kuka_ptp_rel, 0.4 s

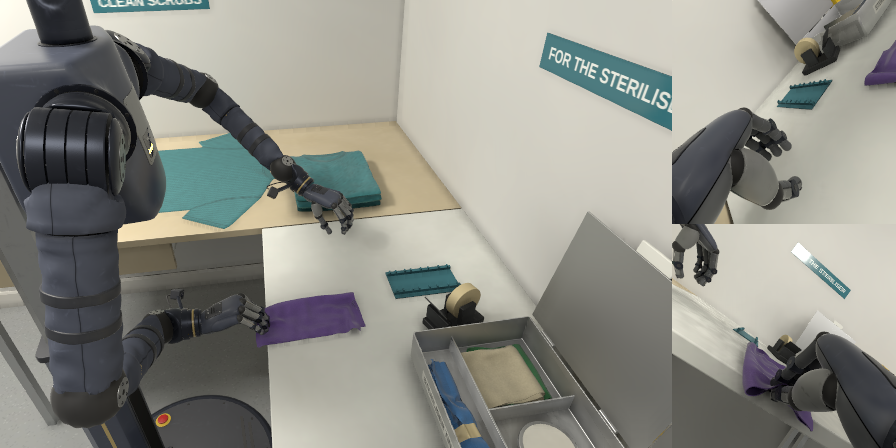R joints -12 20 -75 86 -97 -82 117, 273 -54 865, 76 -4 -65, 65 -3 76, 0, tips 14 39 126, 22 50 126, 3 49 126, -13 47 122, -27 49 109. L joints 47 54 -92 93 -36 -6 99, 517 180 912, 26 -23 -94, -70 63 -35, 34, tips 15 -22 124, 21 -71 126, 4 -72 125, -12 -72 122, -28 -74 109. Torso joints 881. Base. Camera 236 -794 1611, 23 80 -56, 96 -28 -1

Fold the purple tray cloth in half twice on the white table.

R: PTP_REL {A1 -0.99, A2 0.77, A3 0.09, A4 2.44, A5 1.26, A6 0.70, A7 -1.62}
L: GRIP(33.5)
